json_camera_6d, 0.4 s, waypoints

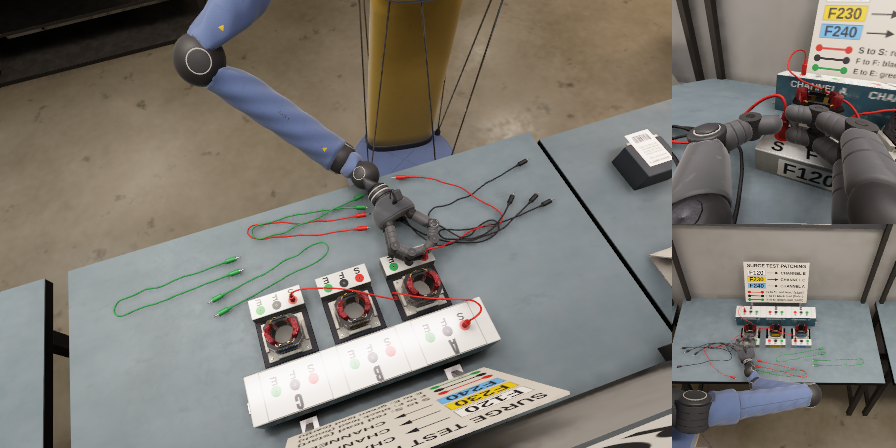R 218 72 1005, 53 77 -36, -85 48 -24, 3, tips 0 -14 159, 15 10 160, -15 13 161. Base. Camera 992, -5 -46 -89
{"arm": {"position": [0.218, 0.072, 1.005], "rotation": [0.010, -0.430, -0.903, -0.845, 0.479, -0.238], "gripper": 0.003, "thumb": [0.000, -0.014, 0.159], "index": [0.015, 0.010, 0.160], "middle": [-0.015, 0.013, 0.161]}, "base": [0.000, 0.000, 0.000]}

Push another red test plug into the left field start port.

{"arm": {"position": [0.218, 0.072, 1.007], "rotation": [0.007, -0.429, -0.903, -0.845, 0.480, -0.234], "gripper": 0.008, "thumb": [0.000, -0.017, 0.159], "index": [0.015, 0.013, 0.160], "middle": [-0.015, 0.016, 0.161]}, "base": [0.000, 0.000, 0.000]}
